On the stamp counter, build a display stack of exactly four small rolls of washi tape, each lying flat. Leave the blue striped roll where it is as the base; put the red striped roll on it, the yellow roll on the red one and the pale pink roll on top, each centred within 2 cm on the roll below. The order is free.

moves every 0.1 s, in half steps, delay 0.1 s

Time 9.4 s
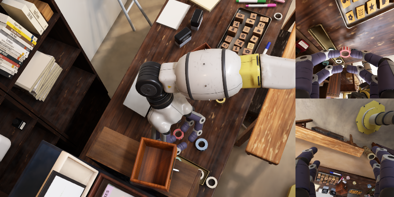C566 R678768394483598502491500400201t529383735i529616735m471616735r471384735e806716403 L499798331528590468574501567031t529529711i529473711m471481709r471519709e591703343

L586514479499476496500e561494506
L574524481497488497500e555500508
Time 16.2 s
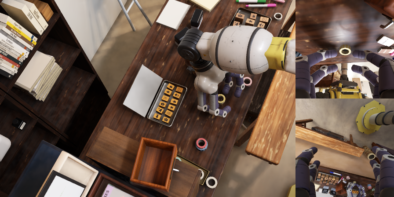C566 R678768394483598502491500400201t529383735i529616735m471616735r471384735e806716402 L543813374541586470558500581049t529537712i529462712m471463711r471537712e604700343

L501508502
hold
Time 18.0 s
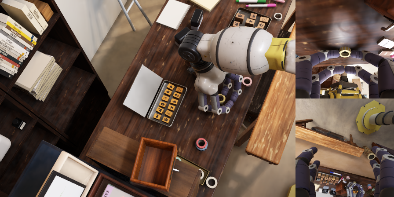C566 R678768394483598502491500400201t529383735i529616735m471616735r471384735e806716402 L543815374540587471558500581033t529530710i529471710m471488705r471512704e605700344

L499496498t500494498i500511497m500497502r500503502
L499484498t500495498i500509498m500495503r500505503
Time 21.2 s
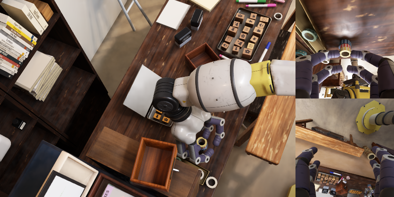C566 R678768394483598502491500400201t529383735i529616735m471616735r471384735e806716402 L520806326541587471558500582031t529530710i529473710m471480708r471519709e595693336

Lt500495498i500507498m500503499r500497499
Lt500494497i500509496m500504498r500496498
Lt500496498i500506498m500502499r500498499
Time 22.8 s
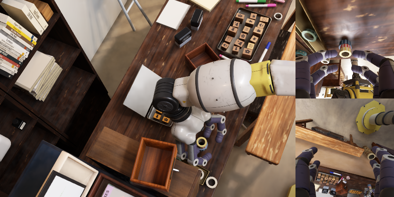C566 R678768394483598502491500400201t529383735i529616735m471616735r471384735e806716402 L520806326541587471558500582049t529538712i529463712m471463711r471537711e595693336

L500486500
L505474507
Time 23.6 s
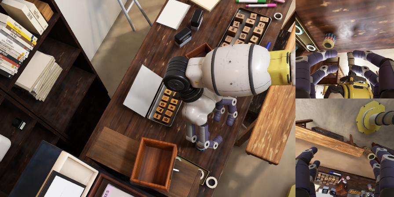C566 R678768394483598502491500400201t529383735i529616735m471616735r471384735e806716402 L532797341541586470558501582049t529538712i529463712m471463711r471537711e605691337

L566504586496496491500e495492493
L566504586498494490500e496500501
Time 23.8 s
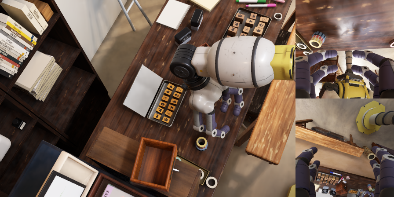C566 R678768394483598502491500400201t529383735i529616735m471616735r471384735e806716402 L539797350543584468557502582049t529538712i529463712m471463711r471537711e607690336

L564502586500494489500e490502502
L566504586500494489500e487504501
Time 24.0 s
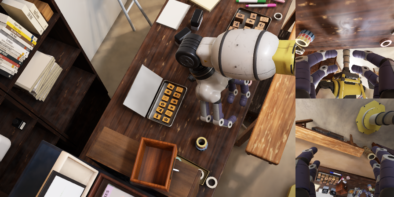C566 R678768394483598502491500400201t529383735i529616735m471616735r471384735e806716402 L546797360546582467556502583049t529538712i529463712m471463711r471537711e608690337

L564504586501494491500e491506504
L566504586502496493500e494508507
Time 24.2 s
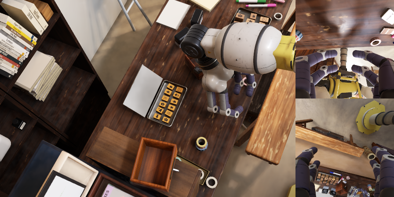C566 R678768394483598502491500400201t529383735i529616735m471616735r471384735e806716402 L555797371549580466555502584049t529538712i529463712m471463711r471537711e607692338

L565506584e493504503
L564512580e495506504
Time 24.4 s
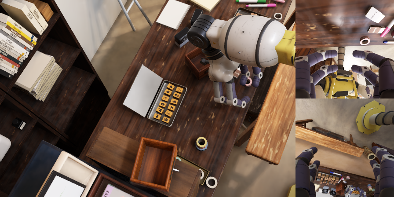C566 R678768394483598502491500400201t529383735i529616735m471616735r471384735e806716402 L561797378549580466555502584049t529538712i529463712m471463711r471537711e608693338

L554520571e498512512
L541528555503496497500e496514512
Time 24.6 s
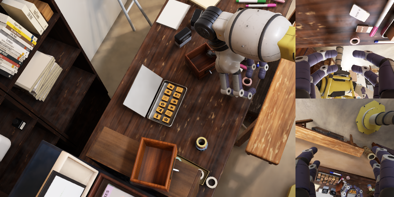C566 R678768394483598502491500400201t529383735i529616735m471616735r471384735e806716402 L567799386550580466555502584049t529538712i529463712m471463711r471537711e608694339

L523532532e492510507
L509528512e495508504
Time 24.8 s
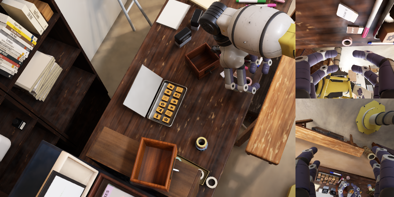C566 R678768394483598502491500400201t529383735i529616735m471616735r471384735e806716402 L571802392550579465555502584049t529538712i529463712m471463711r471537711e608696341

L501518504
L500508500
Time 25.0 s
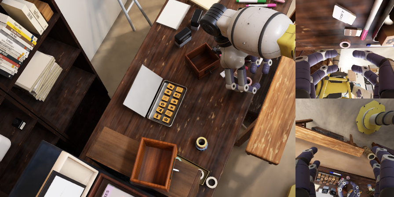C566 R678768394483598502491500400201t529383735i529616735m471616735r471384735e806716403 L572804392551579466554501584049t529538712i529463712m471463711r471537711e608697342

hold
hold
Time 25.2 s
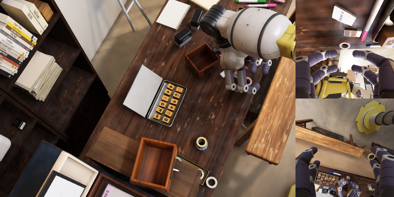C566 R678768394483598502491500400201t529383735i529616735m471616735r471384735e806716402 L572805392551579467554501584049t529538712i529463712m471463711r471537711e607698342

hold
L500508500
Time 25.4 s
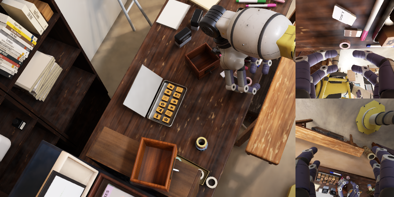C566 R678768394483598502491500400201t529383735i529616735m471616735r471384735e806716402 L572805392551579467554500584049t529538712i529463712m471463711r471537711e607697342

L500518500
L500532500
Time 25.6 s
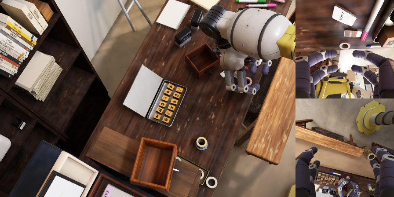C566 R678768394483598502491500400201t529383735i529616735m471616735r471384735e806716402 L572806392551579467554500584049t529538712i529463712m471463711r471537711e607698342

L498538501
L499532498
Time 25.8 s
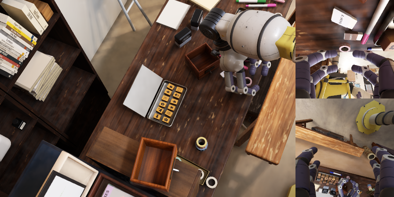C566 R678768394483598502491500400201t529383735i529616735m471616735r471384735e806716402 L572810392551579467553500585049t529538712i529463712m471463711r471537711e608699343

L499522498e497504503
L500510500
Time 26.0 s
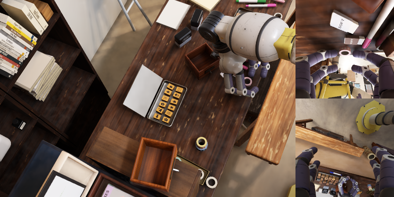C566 R678768394483598502491500400201t529383735i529616735m471616735r471384735e806716402 L572813392552579467553500585049t529538712i529463712m471463711r471537711e607701344

L498506501
Lt500499500
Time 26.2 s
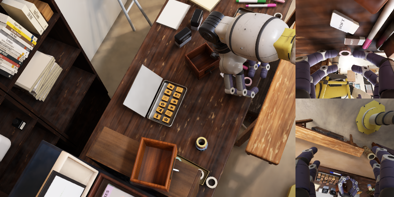C566 R678768394483598502491500400201t529383735i529616735m471616735r471384735e806716403 L572813392551579467553500585049t529538712i529463711m471463711r471537711e607701344

L500506500
hold
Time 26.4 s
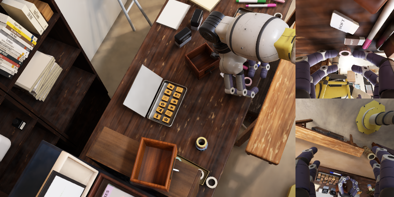C566 R678768394483598502491500400201t529383735i529616735m471616735r471384735e806716403 L572813392551580467553500585049t529537711i529463711m471463711r471537711e607701344

Lt501500500i500499501
Lt501493499i500506500m500506499r500494499
Lt500487499i500512500m500512499r500488499
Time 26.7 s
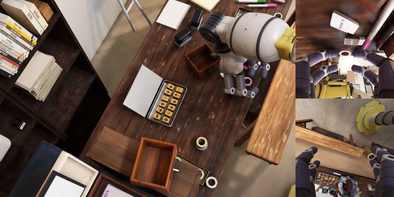C566 R678768394483598502491500400201t529383735i529616735m471616735r471384735e806716403 L572813392551580468553500585048t529537711i529463711m471463711r471537711e608701344

hold
Lt500501499i500502499m500503499r500498499
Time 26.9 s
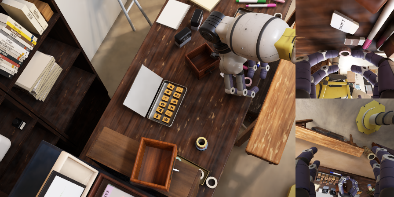C566 R678768394483598502491500400201t529383735i529616735m471616735r471384735e806716403 L572813392551580468553501585037t530530711i529468711m471468711r471532711e608701344

Lt500501498i500506497m500504497r500496497
Lt500496496i500511494m500508495r500492495
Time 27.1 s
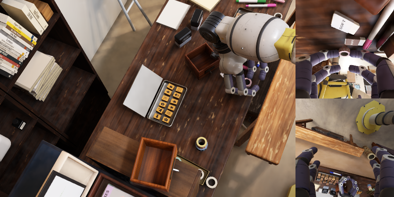C566 R678768394483598502491500400201t529383735i529616735m471616735r471384735e806716403 L571813392551580468553501585033t530528711i529470711m471473710r471527710e607701344

Lt500494497i500512495m500510495r500490495
L500502500t500491497i500513495m500510496r500490496
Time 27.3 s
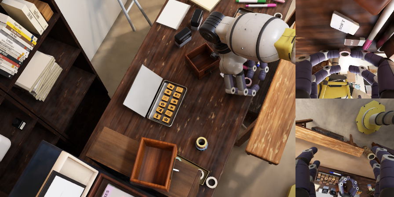C566 R678768394483598502491500400201t529383735i529616735m471616735r471384735e806716403 L572814392551580467553501585031t530529709i529472709m471476708r471524708e607701344

Lt500491497r500493498
Lt500490497i500514495
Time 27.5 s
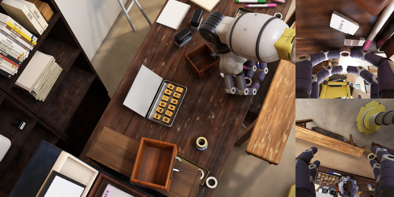C566 R678768394483598502491500400201t529383735i529616735m471616735r471384735e806716403 L572814392551580467553500585030t530528709i529472709m471483705r471518705e607701344

Lm500502500r500498500
Lt500491497i500514495m500501501r500500501
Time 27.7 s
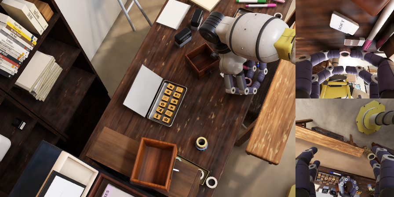C566 R678768394483598502491500400201t529383735i529616735m471616735r471384735e806716403 L572814392551580467553500584030t530527709i529472709m471486704r471514704e607701344

L500494500t500492497i500513495m500499501r500501501
L499484498t500493498i500512496m500497502r500503502
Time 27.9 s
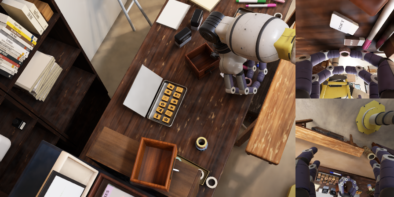C566 R678768394483598502491500400201t529383735i529616735m471616735r471384735e806716403 L572814392551580467554500584030t530527710i529472710m471486705r471514705e607701344

L499464498t500496499i500509497m500495503r500505503
L499446496t500498500i500505499m500492504r500508504e502476482
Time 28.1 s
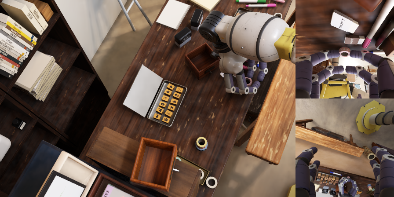C566 R678768394483598502491500400201t529383735i529616735m471616735r471384735e806716403 L572811392551579467553500585030t530527710i529472710m471484706r471516706e608700344

L491428488t500499500i500504499m500492504r500508504e499466475
L480418476m500495502r500505502e495462470
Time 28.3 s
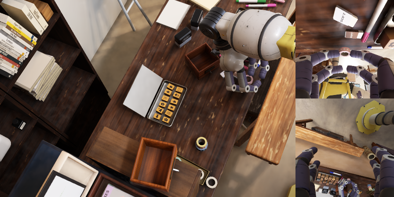C566 R678768394483598502491500400201t529383735i529616735m471616735r471384735e806716403 L571805391551580467554500584031t530528711i529471711m471480708r471520708e608698342

L463428455t500498499
L448450433t500496498i500506497m500501499r500499499
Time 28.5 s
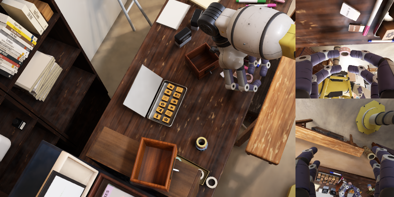C566 R678768394483598502491500400201t529383735i529616735m471616735r471384735e806716403 L567794387550580468554500584032t530529711i529471711m471477710r471524710e608692337

L435474418t500495497i500508496m500503498r500497498e491486488
L432492415t500493497i500511495m500506497r500494497e484494493
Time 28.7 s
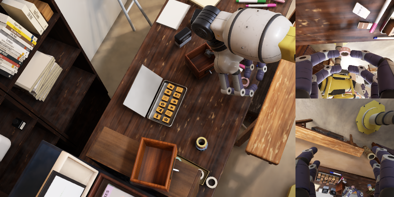C566 R678768394482598502491500400201t529383735i529616735m471616735r471384735e806716403 L562791380551580469553499585031t530528711i529472711m471477709r471523709e607690336

L432502415t500492496i500513494m500507496r500493496e477494492
L431504413t500491496i500515494m500508497r500492497e484508504
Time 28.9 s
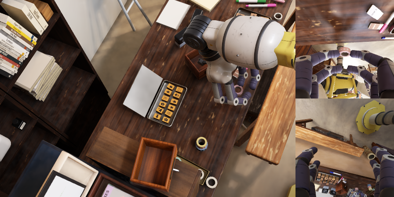C566 R678768394482598502491500400201t529383735i529616735m471616735r471384735e806716403 L555791371552580469553499585030t530528710i529472710m471481707r471520707e606688335

L431500411i500514494m500504498r500495498e484508504
L431502413t500492497i500513494m500501500r500499500e472498494
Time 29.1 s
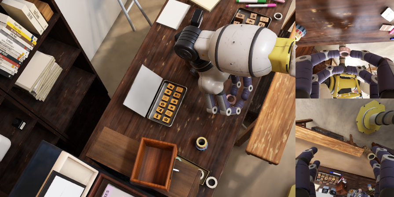C566 R678768394482598502491500400201t529383735i529616735m471616735r471384735e806716403 L548791362552580469553498585030t530528710i529472710m471485705r471515705e603688334

L429502414t500493497i500512495m500498501r500502501e466494490
L431502411t500495498i500510496m500496502r500504502e474512506
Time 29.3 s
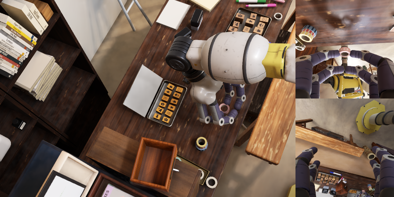C566 R678768394482598502491500400201t529383735i529616735m471616735r471384735e806716403 L538791350552580469553498585030t530527710i529472711m471485705r471515705e598687332

L434502414t500496498i500508496m500495502r500505502e475516508
L435504416i500507497m500495502r500505502e464506497
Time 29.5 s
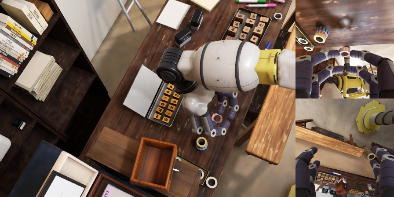C566 R678768394482598502491500400201t529383735i529616735m471616735r471384735e806716403 L533791343552580469553498585030t530528711i529472711m471483706r471517706e596688332

L439510423t500497498i500506497m500496502r500505502e460500490
L450514438
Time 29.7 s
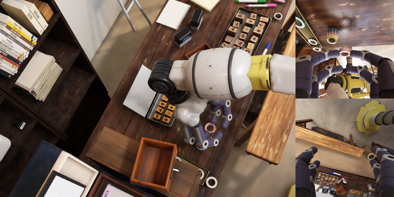C566 R678768394482598502491500400201t529383735i529616735m471616735r471384735e806716402 L526791334552579469553499585031t530528711i529472711m471480707r471520707e592688332

L467520459t500495498i500507497m500500501r500500501e484522515
L483522479t500494498i500509496m500503499r500497499e504534531
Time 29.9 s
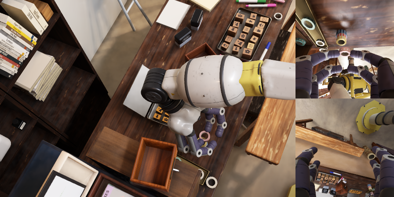C566 R678768394482598502491500400201t529383735i529616735m471616735r471384735e806716403 L521793328552579469553498585031t530528710i529472711m471479708r471522708e586689331

L494518491t500493497i500511495m500504498r500496498e511528528
L499510498
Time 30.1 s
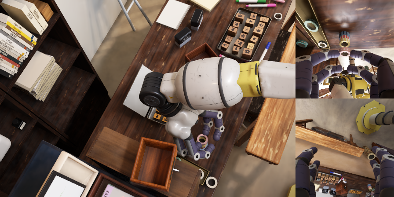C566 R678768394483598502491500400201t529383735i529616735m471616735r471384735e806716402 L520795326552579469553499585030t530528710i529472711m471481708r471520708e587691333

Lt500495498i500509496m500500499r500499500
Lt500497499i500506498m500496502r500504502
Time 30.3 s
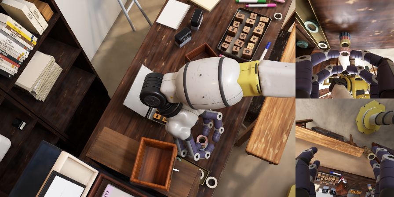C566 R678768394483598502491500400201t529383735i529616735m471616735r471384735e806716402 L520796326552579468553500585030t530528710i529472711m471482707r471518707e587692334

Li500505498m500495502r500505502
L500502500t500497499m500496502
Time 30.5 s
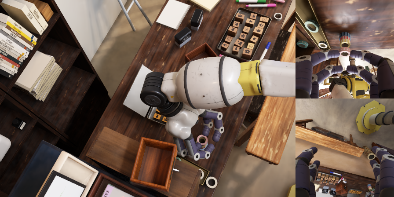C566 R678768394483598502491500400201t529383735i529616735m471616735r471384735e806716403 L520796326551579468553500585031t530528711i529472711m471480708r471520708e587693335

hold
hold
L498508501i500506497r500499500
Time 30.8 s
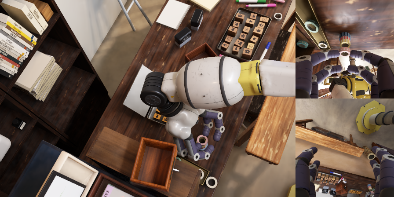C566 R678768394483598502491500400201t529383735i529616735m471616735r471384735e806716403 L520796326551579467553500585031t530528711i529472711m471478709r471523709e588693335

L498516501m500501500
L498522501
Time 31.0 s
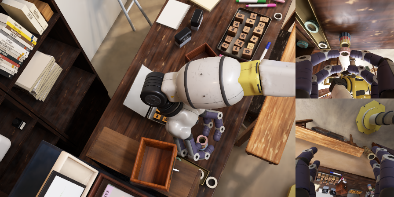C566 R678768394483598502491500400201t529383735i529616735m471616735r471384735e806716403 L520796326551579467554500584031t530528711i529472711m471478709r471523709e587693335

L499524503t500496498
L499518503i499507497
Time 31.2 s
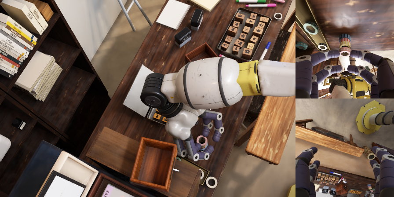C566 R678768394483598502491500400201t529383735i529616735m471616735r471384735e806716403 L520799327551579467553500584031t530529711i529472711m471478709r471522708e587694336

L500510500
L500502500
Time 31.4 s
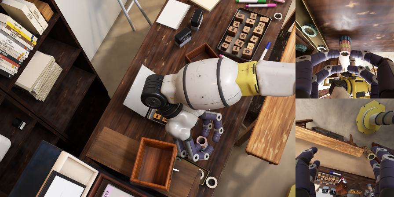C566 R678768394483598502491500400201t529383735i529616735m471616735r471384735e806716403 L520801327551579467553500585031t530528711i529472711m471478709r471522708e586696337

Lt500495498i499508497m500502499r500498499
Lt500496499i499507498m500501500r500499500
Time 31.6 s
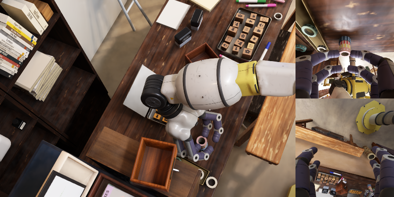C566 R678768394483598502491500400201t529383735i529616735m471616735r471384735e806716403 L520801327551579467554500584031t530528710i529472710m471479709r471522708e587696337

Li499507497m500501499
Li500506498r500499500
Lt500499499i500502499r500500499
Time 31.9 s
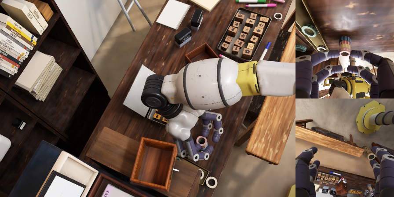C566 R678768394483598502491500400201t529383735i529616735m471616735r471384735e806716403 L520801327551580468553500584032t530529710i529471711m471480708r471521708e587696337

Lt500501500i500499500m500498501r500501500
Lt500503500i500497500m500496501r500504500
Lt500505501i500495500m500494501r500506501
Lt500510503i500489505m500486502r500514502
